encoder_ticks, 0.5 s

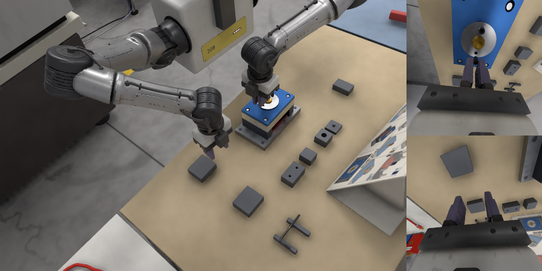R joints -26 127 23 127 114 -65 47, 393 -323 140, 0 0 -100, 0 100 0, 41. L joints 109 0 -95 102 108 -82 16, 369 -119 148, -1 0 -100, 99 11 -1, 9. Torso joints 242. Base. Camera 880 -633 967, -52 30 -80, 65 74 -15
1751,3493,2312,3491,3341,1309,2587,41,3285,2051,969,3208,3279,1118,2226,9,242,0,0,2048

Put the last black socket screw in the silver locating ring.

1750,3494,2312,3491,3341,1309,2587,41,3277,2050,962,3210,3269,1124,2228,9,242,0,0,2048
